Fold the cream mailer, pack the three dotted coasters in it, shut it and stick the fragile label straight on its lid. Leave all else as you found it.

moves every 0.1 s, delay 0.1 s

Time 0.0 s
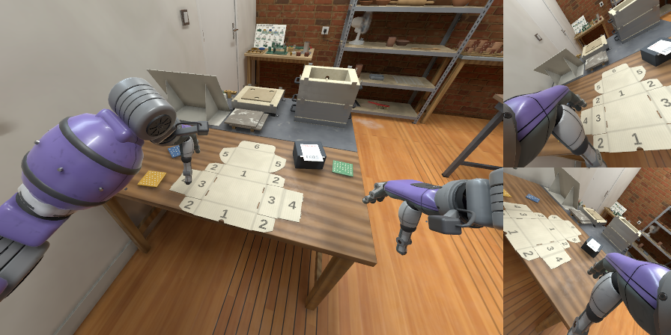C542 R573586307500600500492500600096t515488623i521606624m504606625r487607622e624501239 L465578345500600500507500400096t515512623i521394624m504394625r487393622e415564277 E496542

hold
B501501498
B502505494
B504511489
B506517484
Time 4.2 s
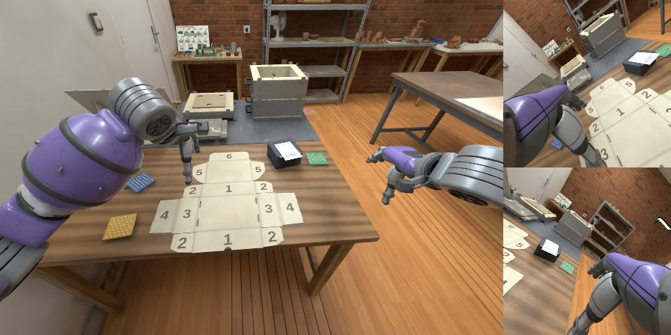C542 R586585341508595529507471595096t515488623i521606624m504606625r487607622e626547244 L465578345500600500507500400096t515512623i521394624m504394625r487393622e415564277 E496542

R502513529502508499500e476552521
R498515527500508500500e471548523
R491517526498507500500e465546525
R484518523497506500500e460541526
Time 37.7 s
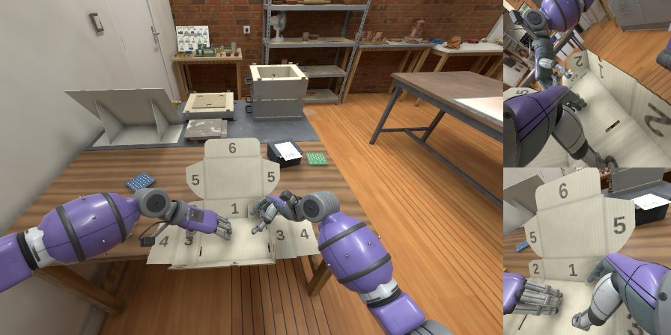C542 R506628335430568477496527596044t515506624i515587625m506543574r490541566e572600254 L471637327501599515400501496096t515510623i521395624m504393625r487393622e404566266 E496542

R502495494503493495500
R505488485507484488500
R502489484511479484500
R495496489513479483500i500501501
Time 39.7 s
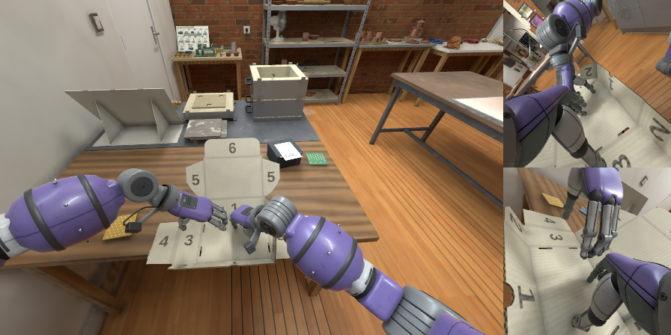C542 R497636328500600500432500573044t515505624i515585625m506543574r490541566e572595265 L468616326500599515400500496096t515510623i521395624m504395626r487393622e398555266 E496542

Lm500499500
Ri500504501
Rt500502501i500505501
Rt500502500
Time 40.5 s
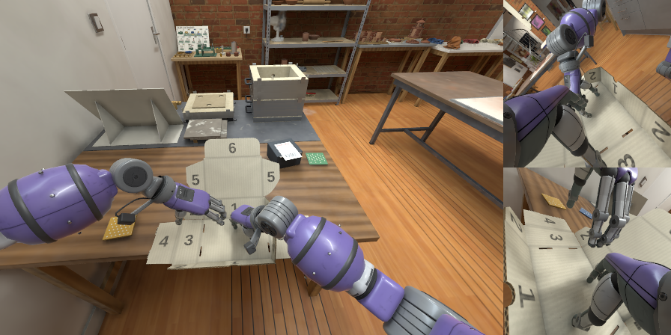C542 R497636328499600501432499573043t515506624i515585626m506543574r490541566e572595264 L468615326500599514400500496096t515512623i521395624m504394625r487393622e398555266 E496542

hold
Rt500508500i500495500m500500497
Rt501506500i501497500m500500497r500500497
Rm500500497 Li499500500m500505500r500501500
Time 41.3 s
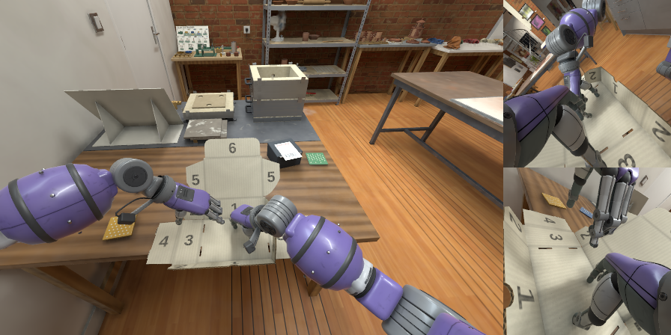C542 R497636328500600500432500573041t515508624i515585625m506543567r490541559e572595265 L468615326500599514400500496077t515512623i517394624m505446604r488442610e398555266 E496542

Lm501510471r502518461
Lm501501489r501502480
Lm500501497
Rm500501500 Lr500500496
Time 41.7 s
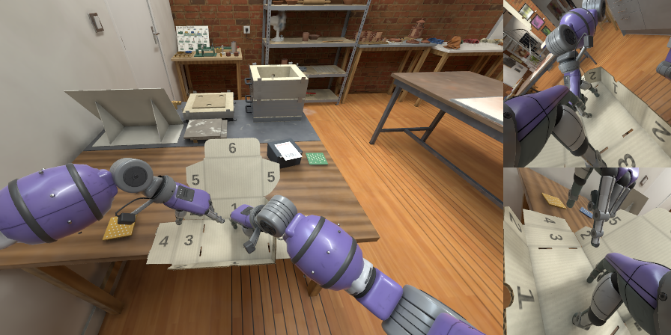C542 R497636328500600500432500573041t515508624i515585625m506543566r489542559e572595265 L468615326500599514400500496072t515512623i515394624m506456575r490460568e398555266 E496542

Rt500502501i500498501m500501501r500500501 Le502509497
Rt500501500i500499500m500500502 Lr500500499e505520494
Ri500500501m500500503r500499502 Le508525492
Rr500499502 Le510527492
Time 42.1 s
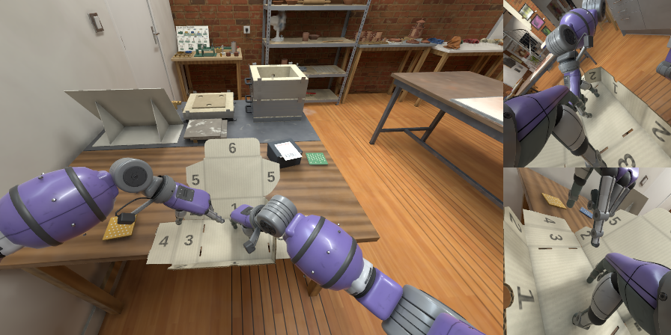C542 R497636328500600500432500573041t515508624i515585625m506544568r490541560e572595265 L468615326500599514400500496072t515512623i515394624m506457575r490460566e400562264 E496542

Rt500500501i500501500m500500502r500499503 Le512527492
Rm500500502 Le514527493
Rt500499500 Le516527493
Rm500500502r500500501 Le519527493
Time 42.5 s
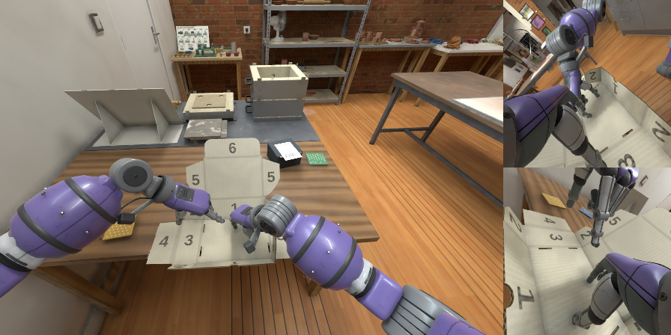C542 R497636328500600500432500573041t515508625i515585625m506544571r490540563e572595265 L468615326500599514400500496072t515512623i515394624m506457575r490460566e406574260 E496542

Le521526494
Rr500500501 Le524525494
Le527524495
Rm500500501 Le528522496
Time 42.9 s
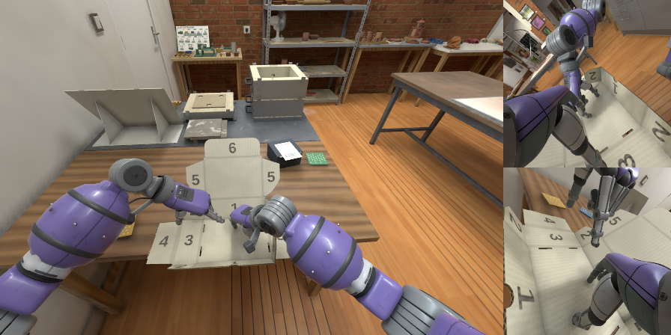C542 R497636328500600500432500573041t515508624i515585625m506544572r490540564e572595265 L468615326500599514400501496072t515512623i515394624m506457575r490460566e416585257 E496542

hold
hold
L495498495498488500500t500499500i500501500e498506488
L491497489497475499500t500494502i500506502e495511475
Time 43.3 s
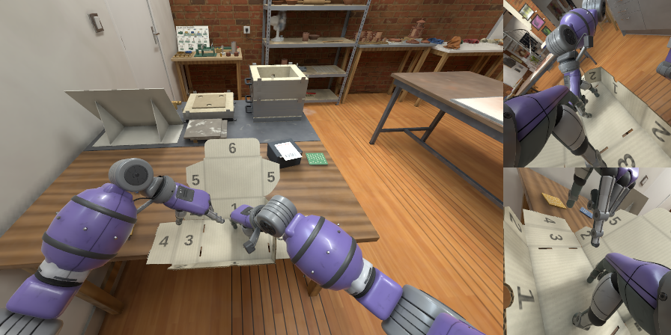C542 R497636328500600500432500573041t515508624i515584625m506544573r490540564e572595264 L467615325499599513401500489071t515512623i515395624m506457575r490460566e419589255 E496542

Rr501500501 L489496487496470498500t500488501i500511501e494511471
L488495487496469497500t500485501i500512500e495510472
L489495487496470498500i500510500e498509473
L489495487496470498500t500497500i500503500e500509475
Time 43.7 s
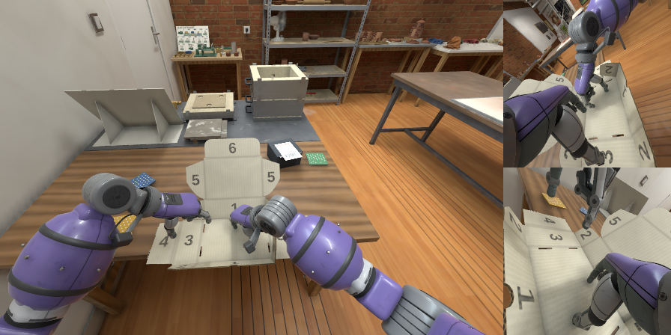C542 R497636328500600500432500573041t515508624i515585625m506544573r490540565e572595265 L462612319498600506416502446049t515497625i515410625m506457575r490460566e418593243 E496542

L489496487496470496500t501483500i501518500m500500498r500500498e503509475
L489497486496471494500t500495500i500503500m500500499r500500499e506510474
L488499486498472490500t501481499i501516499m500500498r500500498
L488501486500474485500t499506499i499492499m500500501r500500501
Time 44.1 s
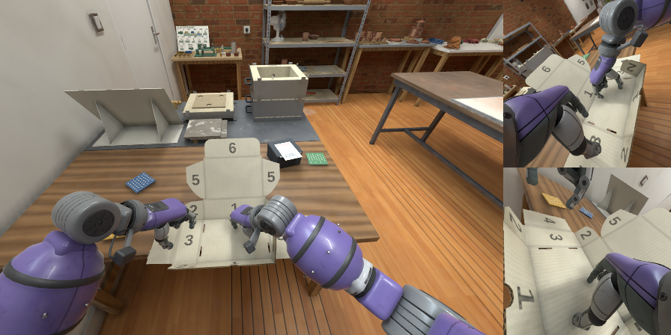C542 R497636328500600500432500573041t515508624i515585625m506544573r491540565e572595265 L458611313506600502447505415033t516486625i516420626m506457573r490460565e420598230 E496542

L489504486502477481500
L490505486503479479500i499490500
L491506486503480478500t500505500
L491507486504480477500e534505454
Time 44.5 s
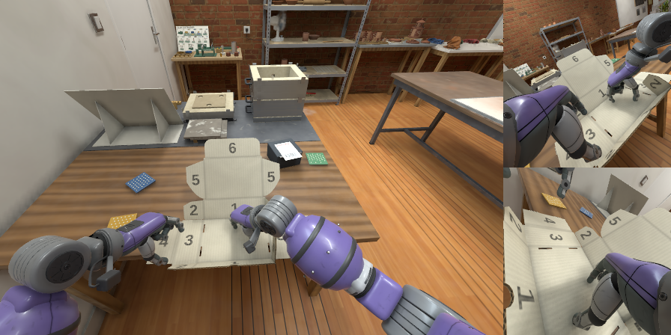C542 R497636328500600500432500573041t515508624i515585625m506544573r491540565e572595265 L454612306534593512481520404043t515493624i515413625m506457574r490460566e428601210 E496542

L491507486505480478500e535502457
L491510487504481479500e524495458
L494525492503485483500e509490465
L497538499502489488500e502492479
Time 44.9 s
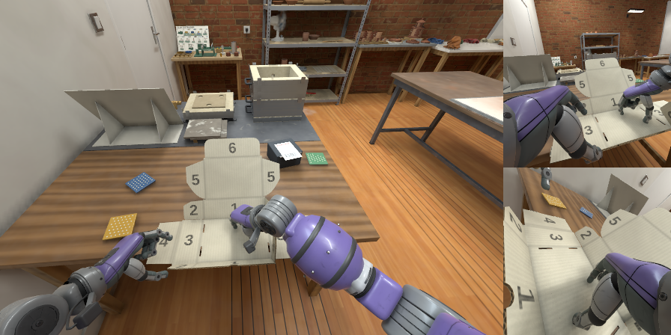C542 R497636328500600500432500573041t515508624i515585625m506544573r491540565e572595265 L451617302555578530515526405044t515494624i515413625m506457574r490460566e438600192 E496542

L499533511501494494500
L499519523
L499509530
L500506531
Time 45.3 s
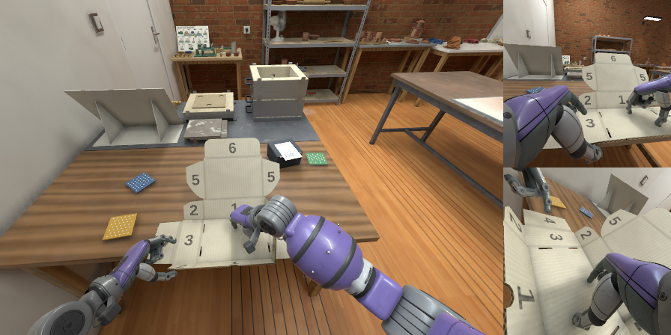C542 R497636328500600500432500573041t515508624i515585625m506544573r491540565e572595265 L451627310558574534521526406045t515494624i515413625m506457574r490460566e438602198 E496542

L502502530
L505499530
L511498528t500498500
L519498523e503503520
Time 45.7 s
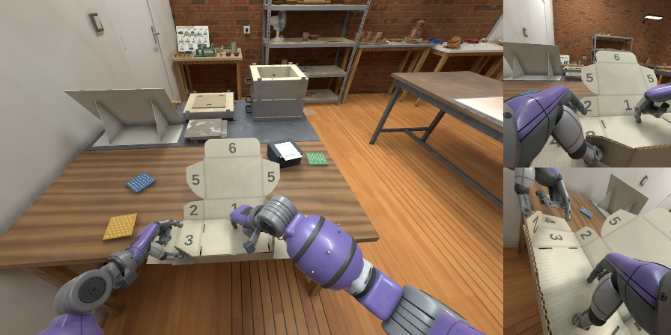C542 R497636328500600500432500573041t515508624i515585625m506544573r491540565e572595265 L454627322558574533521526406046t514496624i515413625m506457574r490460566e439605210 E496542

L524499515t501497501e502502512
L527501509t501496501e504502506
L530503502t502496501e507502499
L529504495e505500493
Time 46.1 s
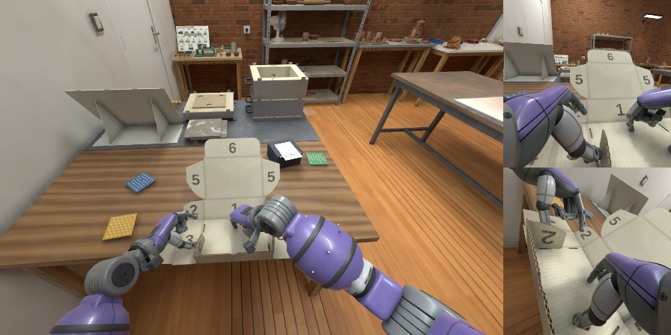C542 R497636328500600500432500573041t515508624i515585625m506544573r491540565e572595265 L465627326557575534521526406043t514492625i515413625m506457574r490460566e440605213 E496542

L526507487t502499500e500498487
L521508484t502501499e501498484
L513506489e503499489
L504499497t501503499e501500497
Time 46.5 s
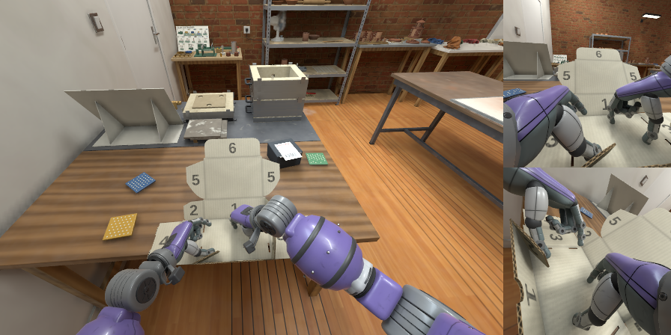C542 R497636328500600500432500573041t515508624i515585625m506544573r491540565e572595265 L474630321557575534521526406041t516491624i515413625m506457574r490460566e441605208 E496542

L495485503
L487471507498500499500t500503500
L480469512490501497500
L475474518481503495500
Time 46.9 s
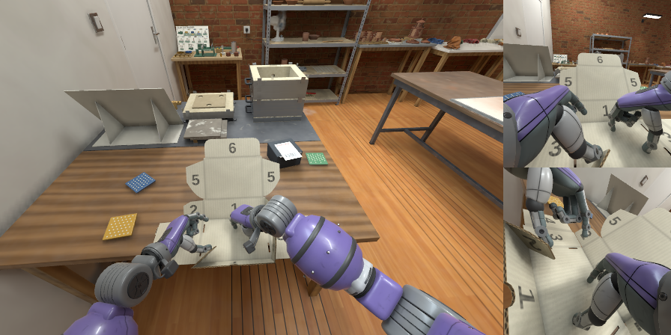C542 R497636328500600500432500573041t515508624i515585625m506544573r491540565e572595265 L469620323559575529521520404044t516494624i515413625m506457574r490460566e437605214 E496542

L473482521475504494500t499500500
L473488521473504494500
L474491520472504494500
L474491521471504494500
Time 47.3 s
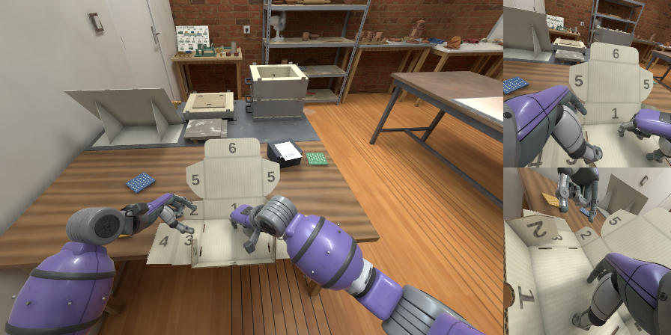C542 R497636328500600500432500573041t515508624i515585625m506544573r491540565e572595265 L458614331567574496516481403044t515494624i515413625m506457574r490460566e425599238 E496542

L474491522471504493500
L475493522473504494500
L478498526479504495500
L482504531484503497500
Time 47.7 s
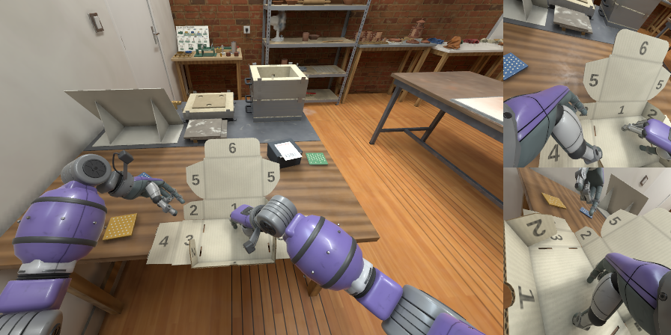C542 R497636328500600500432500573041t515508624i515585625m506544573r491540565e572595265 L448610339572560465506444417044t515494624i515413625m506457574r490460566e421584263 E496542

L488505526489501498500
L494503513
hold
hold
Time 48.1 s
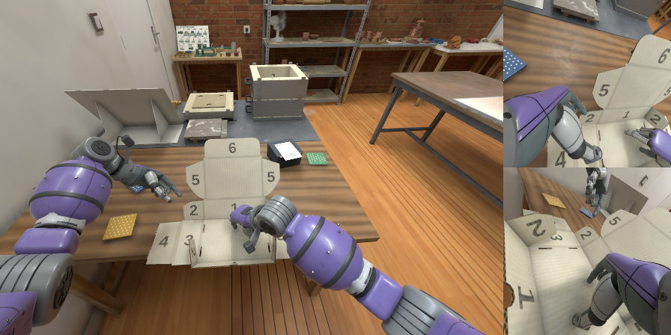C542 R497636328500600500432500573041t515508624i515585625m506544573r491540565e572595265 L445611345573554459504436423044t515494624i515413625m506457574r490460566e422576273 E496542

hold
L502515513
L504529521
L511535511
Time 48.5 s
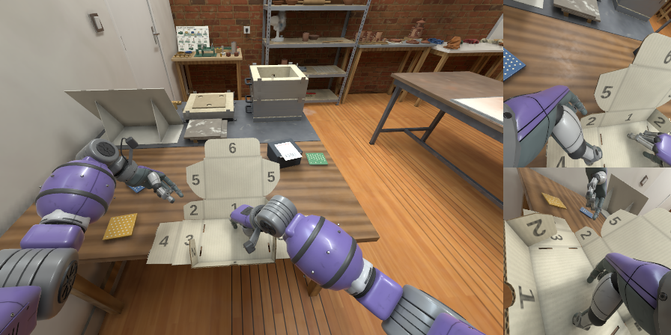C542 R497636328500600500432500573041t515508624i515585625m506544573r491540565e572595265 L446617350573554459504436423044t515494624i515413625m506457574r490460566e425573278 E496542

L516534496
L514517484
L511498477501500500500
L507491472503500500500
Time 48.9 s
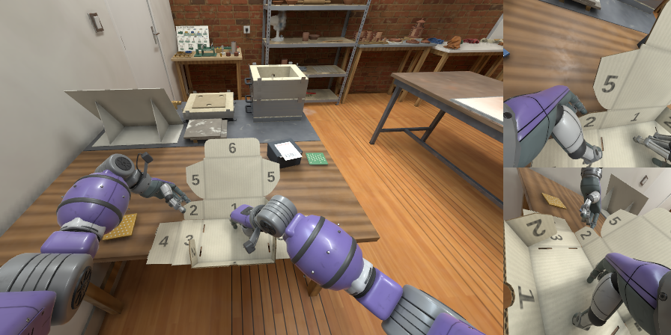C542 R497636328500600500432500573041t515508624i515585625m506544573r491540565e572595265 L451624344573555459505437423044t515494624i515413625m506457574r490460566e426581271 E496542

L505491470504500500500
L508490473501500500500
L514490478497501499500
L521493487498501499500i500503500
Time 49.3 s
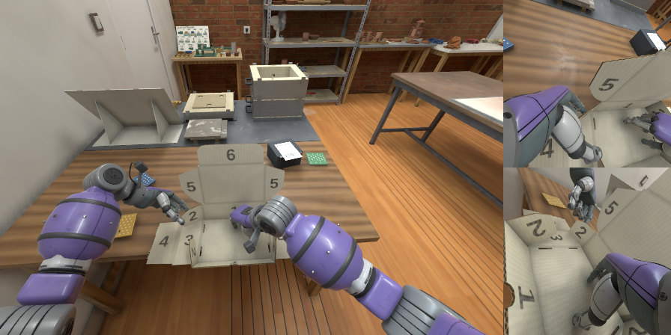C542 R497636328500600500432500573041t515508624i515585625m506544573r491540565e572595265 L455620333573556461505438421046t515494624i514410625m506457574r490460566e424589258 E496542

L528498493501500500500i501504500
L530503499507500500500i501504500
L529507502513501500500
L524511504516501500500
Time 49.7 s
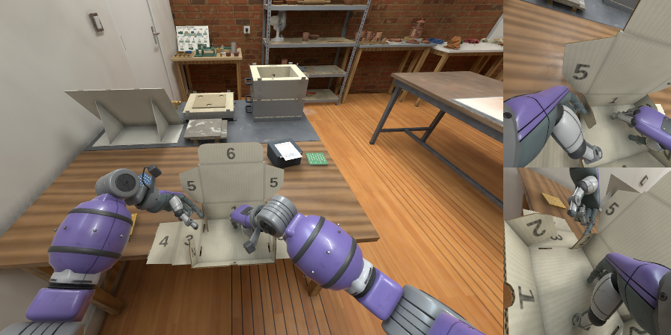C542 R497636328500600500432500573041t515508624i515585625m506544573r491540565e572595265 L467621331572560466505447416043t515494624i515414625m506457574r490460566e428594253 E496542

L519514506517500501500
L514515507517500501500
L512513507516500501500i501499500
L507508505510500500500i501498500
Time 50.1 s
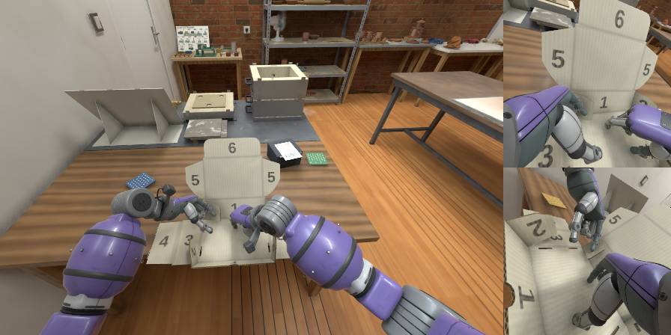C542 R497636328500600500432500573041t515508624i515585625m506544573r491540565e572595265 L474627334571568482505469405043t515494624i515415625m506457574r490460566e433599246 E496542

L502504502
Li500497500
hold
hold
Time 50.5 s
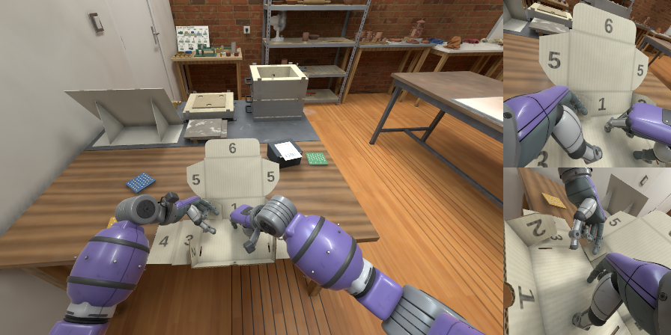C542 R497636328500600500432500573041t515508624i515585625m506544573r491540565e572595265 L475628335571568484505472404044t515494624i516414625m506457574r490460566e433600245 E496542

Li499498500
L498499500498500500500t500496500i499503500
L492488495490500500500t500494500i499505500
L484475490482500499500
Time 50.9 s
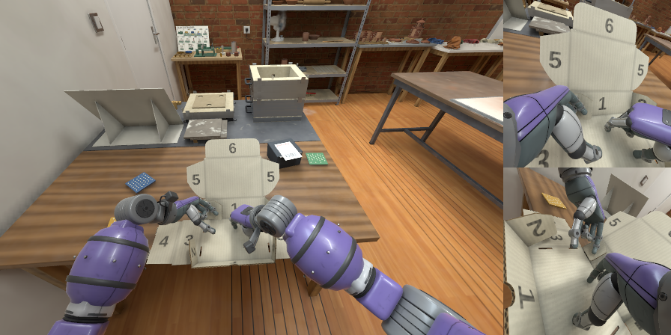C542 R497636328500600500432500573041t515508624i515585625m506544573r491540565e572595265 L473626333571567480505466406040t515491624i515416625m506457574r490460566e432599247 E496542

L476464492483500499500t500495500i500505500
L472462499488500499500t500496500i500505500
L464471511492498495500t500496500
L458486522493495491500t501492500i501509499m500500499
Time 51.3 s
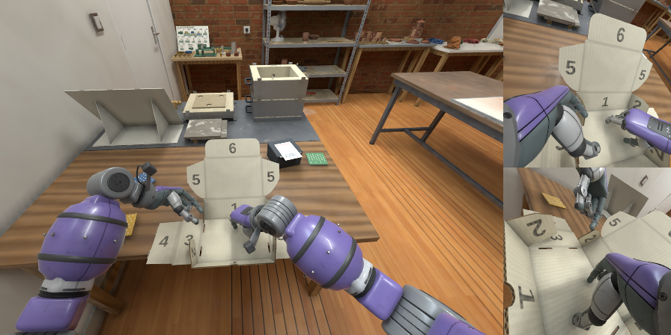C542 R497636328500600500432500573041t515508624i515585625m506544573r491540565e572595265 L461611333574559469505449414031t515486624i515422625m506457574r490460566e424592255 E496542

L461507528493493489500t500499500i500501500m501500500
L471525530493492488500
L485539527493492489500m500500501
L497546522493492490500i500498500
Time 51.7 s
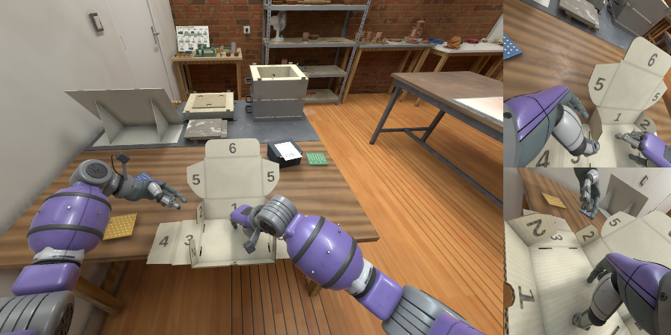C542 R497636328500600500432500573041t515508624i515585625m506544573r491540565e572595265 L449618344587542472504439421029t515484624i515423625m507457574r490460566e424584266 E496542

L502533512496495495500
L502515505
L501503502500499501500
hold
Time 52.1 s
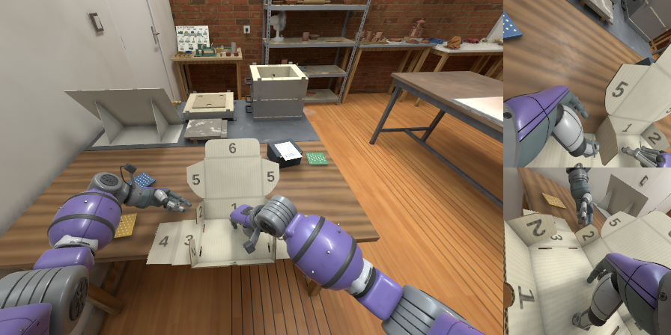C542 R497636328500600500432500573041t515508624i515585625m506544573r491540565e572595265 L449626348590536474504436424030t515484624i515422625m506457575r490460566e427582270 E496542

L501502500
L510505500499500500500
L522508501497500500500
L528507501497500500500
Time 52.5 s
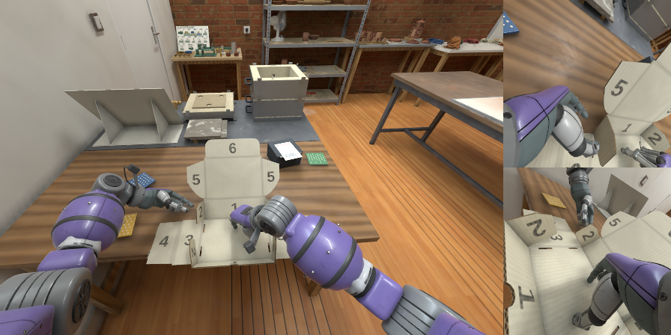C542 R497636328500600500432500573041t515508624i515585625m506544573r491540565e572595265 L454628348590536474504434425030t515484624i515422625m506457575r490460566e429583270 E496542

L529503500499500500500
L526501498504500500500
L521500495510500501500
L513499491517500501500
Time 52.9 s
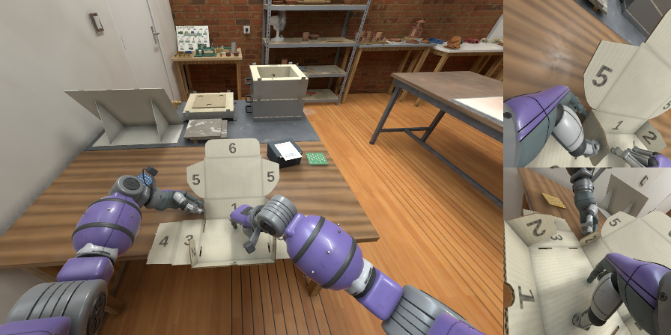C542 R497636328500600500432500573041t515508624i515585625m506544573r491540565e572595265 L465629347589538476505439421030t515484624i515422625m506457575r490460566e433589265 E496542

L506499487522500501500
L501500487524501501500
L501501490525502502500
L501503492525503503500i500502500
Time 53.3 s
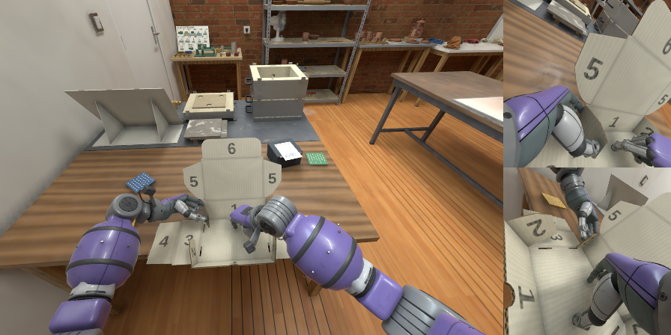C542 R497636328500600500432500573041t515508624i515585625m506544573r491540565e572595265 L466629342588547490505471405031t515484624i515421625m506457575r490460566e435599250 E496542

L501505493524503504500
L501506493524503504500t500497500i500504500
L502506494524503504500t501491499i501508499m500500498r500500498e502506481
L502508496525501504500t501486498i501514498m500500497r500500497e502505484
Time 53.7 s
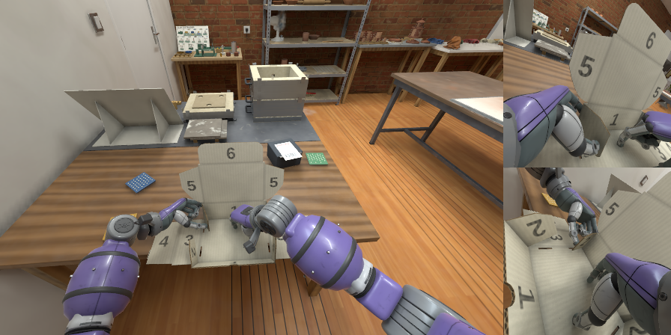C542 R497636328500600500432500573041t515508624i515585625m506544573r491540565e572595265 L467631340585553505501507400028t515482624i515422625m506457574r490460565e437602241 E496542

L502511498525500504500t501489499i501512499m500500497e503504487
L503512499525499504500t500494500m500500497r500500497e505503491
R502506498 L503512500524499504500t499499501i500504500m500500497r500500497e510503496
R502486498 L503509500515499503500t499501501m500500497e510502500
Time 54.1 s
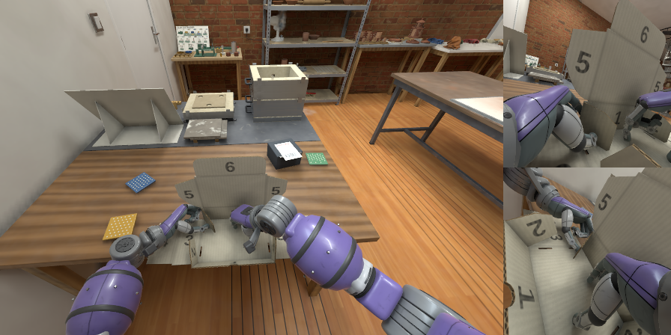C542 R497636328500600500432500573041t515508624i515585625m506544573r491540565e572595265 L467635340581553526501543410014t516472623i516429625m506457570r490460561e440604237 E496542

R503460499 Lm500500497r500499498e505501500
R506442499501501501500t500499500i500501500m500500501r500500501 Lt496503501i500502500r500499499
R513443494502502504500 Lt496504501m500500501r500499501
R529457486505505509500t500499500 Li500501500r500500502
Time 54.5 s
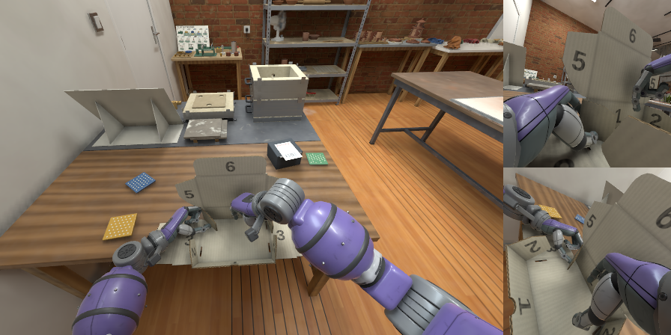C542 R500616327498600501433498574043t515507624i515586625m506544574r491540566e576592268 L468635340580552529501548412013t518470623i515429625m506457567r490459560e441604237 E496542

R546474478508508515500m500500501 Lt496505501m500500503r500501503
R556487473510510518500
R558495471511509518500 Li500501500m500500502r500500502
R552509470511505516500 Lm500500502
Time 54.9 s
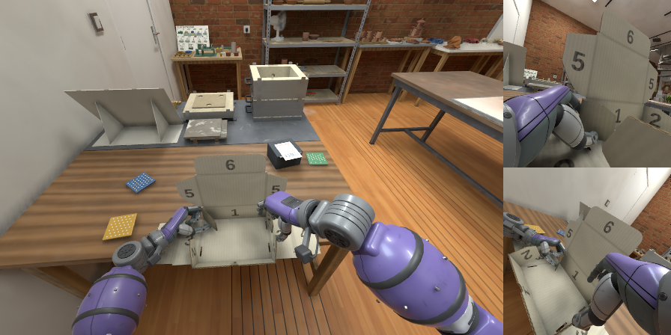C542 R521608317476595517447472580044t515507624i515587625m506544574r490540566e601588242 L467635340580552529501548412013t518470624i515428625m506457570r490460563e441604237 E496542

R547522469512501515500 Lr500500501
R543532468514497513500
R540539468514495512500 Lr500500501
R539543469514495511500 Lm500500501r500500501
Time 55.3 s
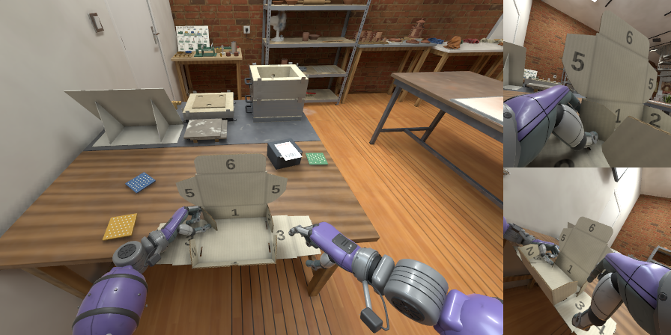C542 R539620304457584533453447571044t515507624i515587625m506544574r490540566e618570218 L468635340580552529501548412013t518470624i515428625m506457572r490459564e441604237 E496542

R539543469514495511500
R527529478509496507500
R511511491503498503500
R501502499
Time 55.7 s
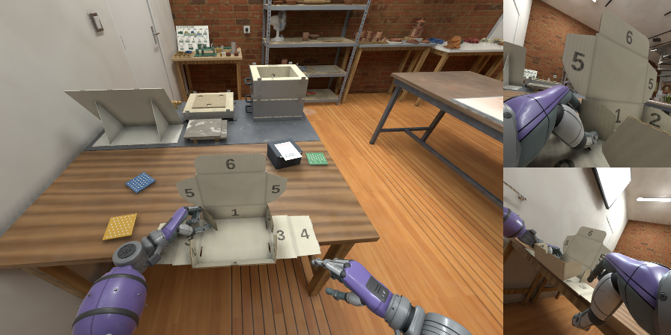C542 R549631295446573542456433560044t515507624i515587625m506544574r490540566e621564219 L467635340580552529501548412013t518471624i515428625m506457572r490459565e441604237 E496542

hold
Lt496505501
Rt500498500i501503501m500500502
Rt500493501i503508501m499502518
Rt500487500i506513500m498520539
Rt500485499i506512500m499544546
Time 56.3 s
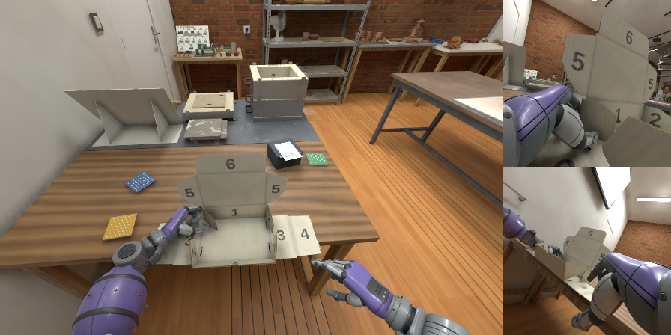C542 R549631295446574541456434560051t515502625i517593626m506544586r490540566e621564219 L468635340580552529501548412013t518471624i515428625m506457572r490459565e441604237 E496542

Rt500488498i506509499m501554532
Ri503506499m502540513
Ri502503499m502524500
hold
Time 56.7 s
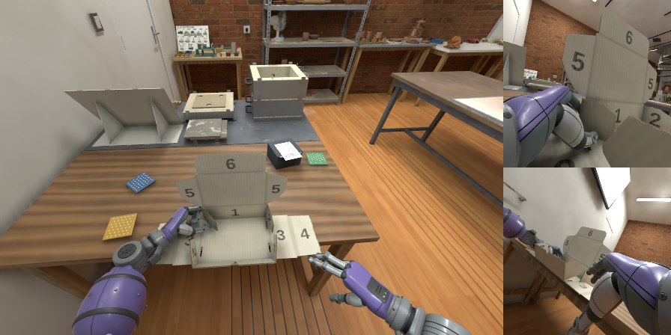C542 R549631295446574541456434560096t515488623i523605625m506599627r490540566e621564219 L468635340580552529501548412013t518471624i515428625m506457572r490459565e441604237 E496542

hold
Re501499502
Re503496509
Re505492514
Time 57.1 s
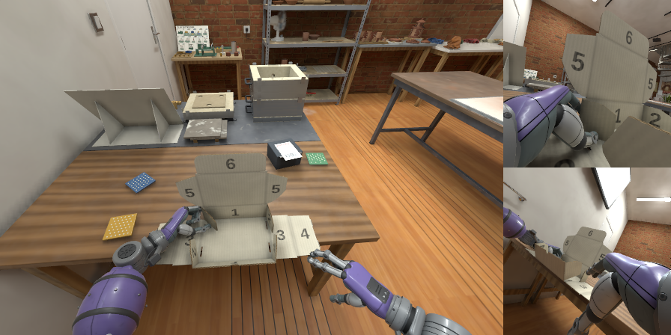C542 R549631295446574541456434560096t515488623i524603625m507607625r490540566e622563221 L468635340580552529501548412013t518470624i515428625m506457572r490459565e441604237 E496542

Re505492516
Re504492516
Re503493515
R500503501501501500500e502496513
